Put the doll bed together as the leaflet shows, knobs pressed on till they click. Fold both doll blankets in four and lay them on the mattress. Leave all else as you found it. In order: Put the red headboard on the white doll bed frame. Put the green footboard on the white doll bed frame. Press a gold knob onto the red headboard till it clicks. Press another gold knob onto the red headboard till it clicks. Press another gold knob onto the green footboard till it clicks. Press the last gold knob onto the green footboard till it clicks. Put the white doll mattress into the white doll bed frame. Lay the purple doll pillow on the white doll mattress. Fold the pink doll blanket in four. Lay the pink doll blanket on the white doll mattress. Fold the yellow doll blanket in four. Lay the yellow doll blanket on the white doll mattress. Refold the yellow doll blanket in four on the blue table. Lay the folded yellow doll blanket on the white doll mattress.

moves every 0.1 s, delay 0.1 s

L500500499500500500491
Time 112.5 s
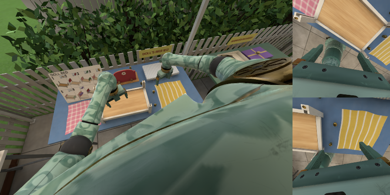C561 R535660372500600500582500557110e582576325 L457646318501600501582499557110e443596246 E466561

R485502505 L488500488500503500500
R461505512 L470500470500506500486
R444506516 L457501458500509500500
R439506517 L452502455499510500493
R455504513 L453502455499510500500
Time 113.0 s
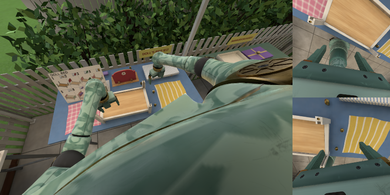C561 R518663377499600500582501557110e568580328 L443646305500600501588499548084e437603235 E466561

R481501505 L456501455499509500492
L457501455499509500500
L457501455499509500492
L455501455499509500500
R499500500 L453501455499508500491
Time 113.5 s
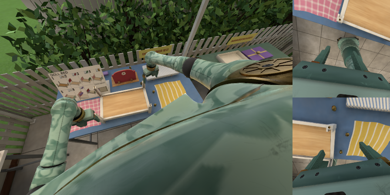C561 R510663380499600500582500557110e554581329 L419647281501600501595499532068e421607211 E466561

L453501455499508500500
L455501455499510500491
L456501456499510500500
L456501456500510500500e485484460
L467500467500507501500
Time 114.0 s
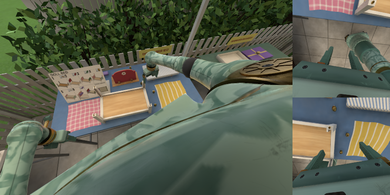C561 R510663380499600500582500557110e554582329 L395648256501600500599499515050e408600187 E466561

L486500486
hold
L501500501
hold
hold
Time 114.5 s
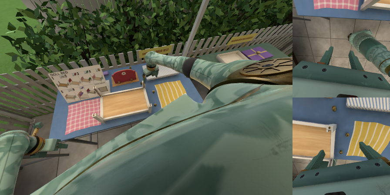C561 R510663380499600500582500557110e554581329 L389648250500600500599500511050e406597180 E466561

hold
L500499499
R500499500 L500499499
hold
hold
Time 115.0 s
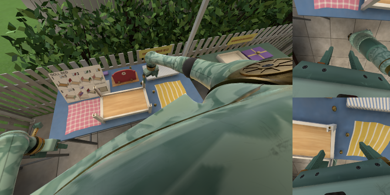C561 R510663380499600500582500557110e554581329 L388648250500600500599500511050e406597179 E466561

hold
Le493493498
Le481483496
Le475477496
Le475475497
Le476474499
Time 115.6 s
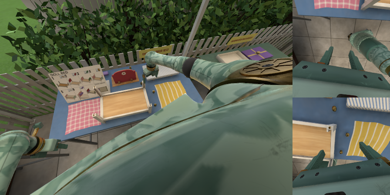C561 R510663380499600500582500557110e554581329 L388648250499600500599501511050e399591178 E466561

Le478475501
L500500499e482478502
Le490486501
L500499499500500499500
hold
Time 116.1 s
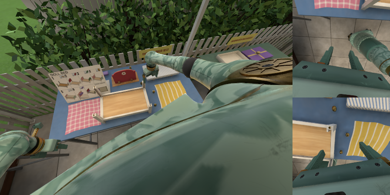C561 R510663380500600500582500557110e554581329 L388648250499600500599501510050e389580178 E466561

hold
hold
B501500500
B504501500
R500500500 B508502501
B512503501
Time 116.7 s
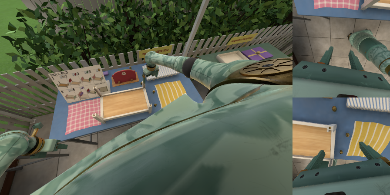C561 R510663380499600501582500557110e554581330 L388648250500600500599500510050e389580179 E466561

B516504502
B519505502
B522505502
B524506502
B526507502
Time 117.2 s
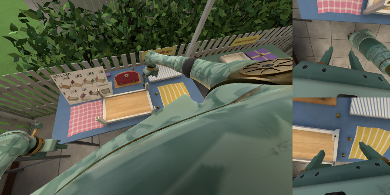C561 R510663380499600501582500557110e554582329 L388648250500600500599500510050e389580179 E466561

B528507503
B529507503
B529507503
B528507503
B528507503
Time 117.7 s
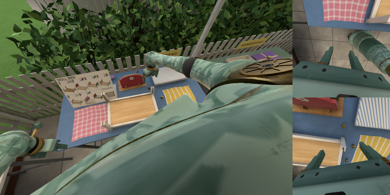C561 R510663380500600500582500557110e555581329 L389648250500600500599500510050e389580178 E466561

B527506502
B525506502
B522506502
B520505502
B517504502
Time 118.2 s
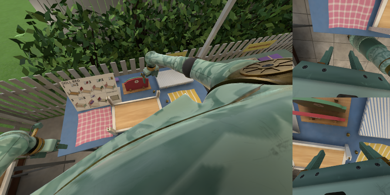C561 R510663380500600500582500557110e554581330 L389648250500600500599500510050e389580179 E466561

B513503501
B510502501
B506501501
hold
hold
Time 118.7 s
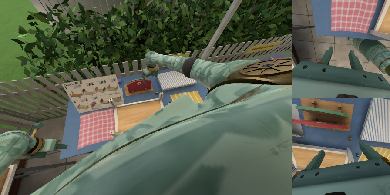C561 R510663380500600500582500557110e554581329 L389648250500600500599500510050e389580178 E466561

hold
hold
hold
Re502502501 Le499502500
hold
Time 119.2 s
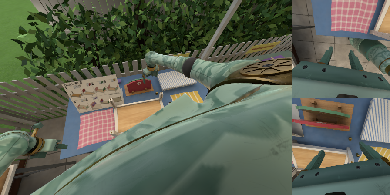C561 R510663380499600501582500557110e554582329 L388648250500600500599500510050e389580179 E466561

Re505505501 Le497503499
R500498500e506506502 L500498500e497504499
Re506507502 Le497505499
Re505506502 Le497505499
Re506508502 Le496506500
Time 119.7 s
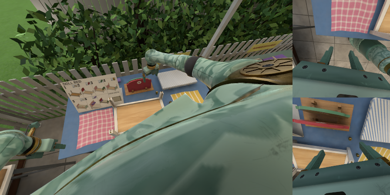C561 R510659380500600501582500557110e557580330 L388644250500600500599500510050e388578178 E466561

R500499500e506508503 Le496507499
Re507509503 Le496507499
Re507510503 Le495508500
Re507510503 Le495508500
Re507511504 Le495509500
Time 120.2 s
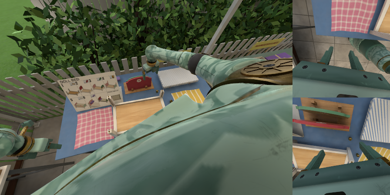C561 R510652379499600501582500557110e561578331 L389636250500600500599500510050e386574177 E466561

Re507512504 Le495509500
Re506512504 Le495510500
Re506512504 L500499500e495510500
R500499501e506512504 Le494510501
Re505513504 Le494510501
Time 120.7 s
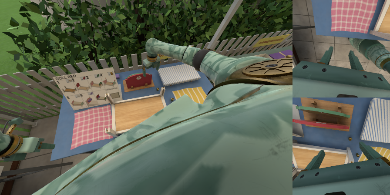C561 R510643379500600501582500557110e565575333 L389627249500600500599500510050e384570177 E466561

Re505512504 Le495510501
Re505511504 Le495510501
Re505512504 Le495510501
Re504512504 Le495511501
Re504512504 Le495510502
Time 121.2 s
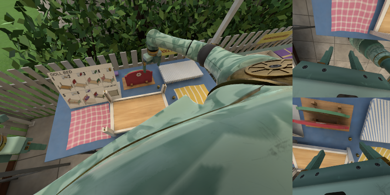C561 R511631378500600501582500557110e568570334 L390616248500600500599500510050e381564176 E466561

Re504511505 Le495510502
Re503512505 Le495511502
R500499500e503512505 Le495511502
Re503512505 Le495511503
Re502512505 L501500500e496512503
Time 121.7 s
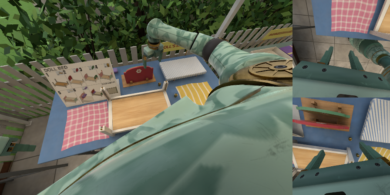C561 R512618376500600501582500557110e572564335 L391603247500600500599500510050e380557175 E466561

R500500500e502511505 Le496511503
Re502511505 Le496511503
Re502512505 Le496511503
Re502511505 Le496511503
Re501511505 Le496511504
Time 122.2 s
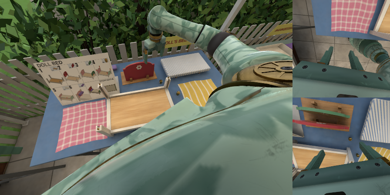C561 R513607374500600501582500557110e574559336 L392592245500600500599500510050e379551175 E466561

Re501511505 L500500500e496511504
R500500500e501510505 Le496511504
Re501510505 Le496511504
R500500500e501510505 Le496511504
Re501510505 Le496511504
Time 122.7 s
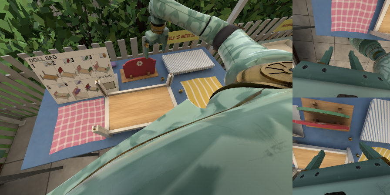C561 R515596372500600501582500557110e577553336 L394580242500600500599500510050e378546174 E466561

Re500508504 Le497509504
Re500506503 L500501500e498507503
Re500505503 Le498506503
Re500506503 Le498506503
R500501500e500505502 Le498505502
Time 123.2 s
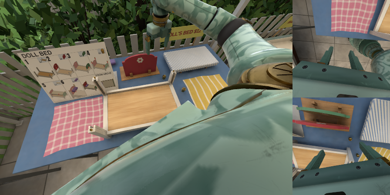C561 R516588370500600501582500557110e578549336 L395572240500600500599500510050e378542174 E466561

Re500504502 Le499504502
hold
Re500502501 Le499503501
hold
hold
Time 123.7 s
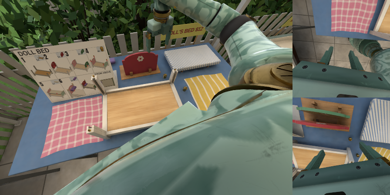C561 R517584369500600500582500557110e579548336 L396569239500600500599500510050e378541174 E466561

hold
hold
E504497
E523484
E550465
E572451
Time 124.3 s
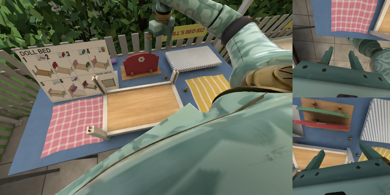C560 R521584368500600500584500555110e582547334 L396569241500600500600500508050e377541177 E468560

E573450
E552464
hold
hold
hold
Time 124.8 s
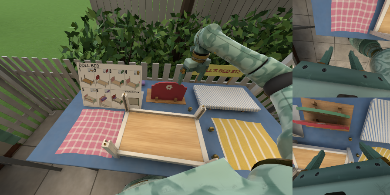C548 R562589354500600500596500527110e609552303 L405574270500600500597500477050e367546215 E485548

hold
hold
hold
R494501504500489500490
R488502509500477500480
R485503511500473500500
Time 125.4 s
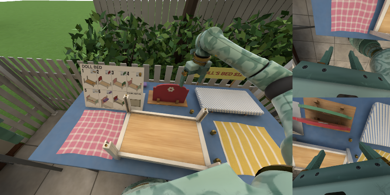C547 R563590353500600500595500531108e610553301 L406574272500600500597500475050e366546218 E486547

R484503511500474500490 L500500500
R484503511500474500500
R483503512501473500490
R482503513501473500500e477512511
R482504513500474500490
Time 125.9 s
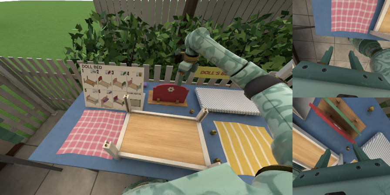C548 R554591360500600500564500577070e600557307 L406574272500600500597500475050e367546218 E486547

R484504512500474500500e480505509
R485502511501474500490e482501508
R486502510501474500500
R487502509500476500500
R491502506500485500500e490499504
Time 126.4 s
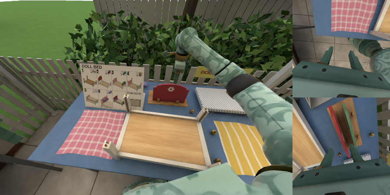C548 R545593367500600500519500598050e588560312 L406574272500600500597500475050e367546218 E486547

R497500502501494500500e499496502
R501499500
hold
hold
hold
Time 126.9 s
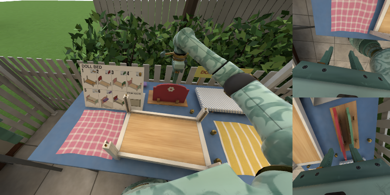C548 R544593368500600500510500600050e586559313 L406573272500600500597500475050e367546218 E486547

R500517500500501500487
R501533500500501500484
R501533500
R501525500500500500496
R500521499
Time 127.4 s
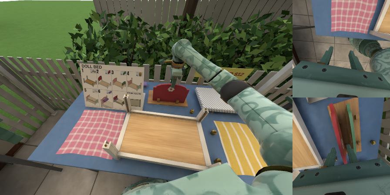C548 R544603368500600500511500599034e585566311 L406574272500600500597500475050e367546218 E486547

R500518499
R500511499
R500504499
hold
R501499500500500500470
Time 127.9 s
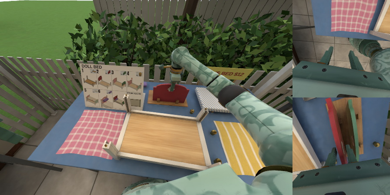C548 R544611368500600500510500599030e584570310 L406574272500600500597500475050e367546218 E486547

hold
hold
hold
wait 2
R500481499
R500462499
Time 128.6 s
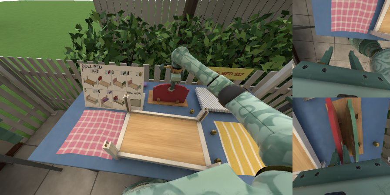C548 R544611368500600500510500599010e584570310 L406574272500600500597500475050e367546218 E486547

R499454500
R500454500
R500454500
R498454498501499500500
R488455490501492500500e502466504
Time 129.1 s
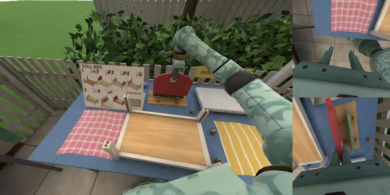C548 R544592368500600500510500599010e586556313 L406574272500600500597500475050e367546218 E486547

R477457480500483501500e501462503
R469459472500477501500e498461502
R464461469500475500500e493462501
R462466467500473500500e489467501
R461471466499473500500e485471501
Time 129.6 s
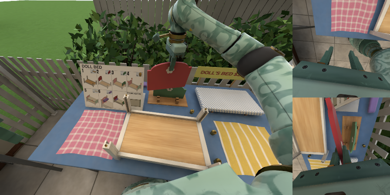C548 R531568357500600501479499598010e585537315 L406574272500600500597500475050e366546218 E486547

R458479463499474500500e480477502
R455487461500474501500
R453494459500474501500
R453498459500474500500
R454498459500476500500e467492502
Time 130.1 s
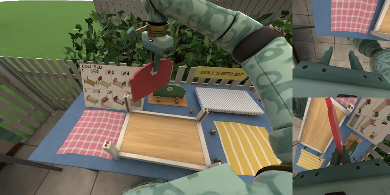C548 R508559337500600501434500576010e573527317 L406574272500600500597500475050e367546218 E486547

R454498459499478501500
R455499460500475501500
R456499461500472500500
R456499461500472500500
R458499463500475501500
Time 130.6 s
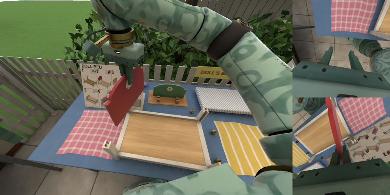C548 R484559315500600500407500537010e552525316 L406574272500600500597500475050e367546218 E486547

R473499476500485501500
hold
R500499500
hold
R500499499
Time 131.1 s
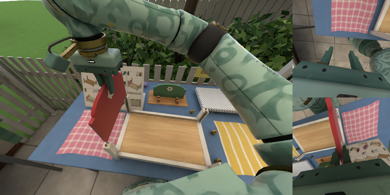C548 R472559305500600500401500513010e540525314 L406574272500600500597500475050e367546218 E486547

Re498502500
hold
hold
hold
hold
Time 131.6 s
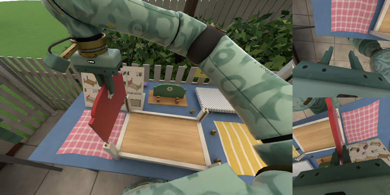C548 R472559305500600500401500514010e540526314 L406574272500600500597500475050e367546218 E486547

hold
R501499500
hold
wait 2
R500503503
R499507506
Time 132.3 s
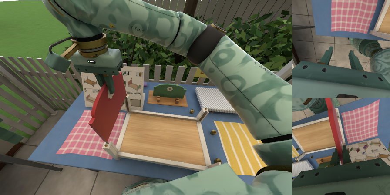C548 R472559305500600500401500514010e540526314 L406574272500600500597500475050e367546218 E486547

R499510506500500499500
R499511504
R499512501
R500515501
R501526502
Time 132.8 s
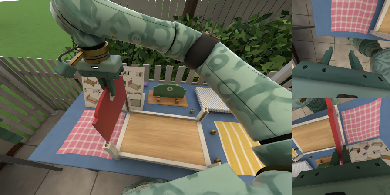C547 R471564307500600500401500514010e539531315 L406574272500600500597500475050e367546218 E486547

R501538504e502535503
R501542503e502540501
R502545501
R502545500
R501544500
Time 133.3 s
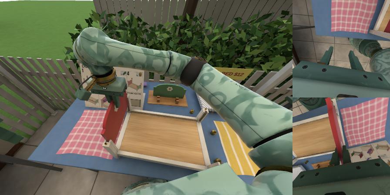C547 R471584308500600500401500514010e540549316 L406574272500600500597500475050e367546218 E486547

R501532500
R501519500
R501508499
hold
hold
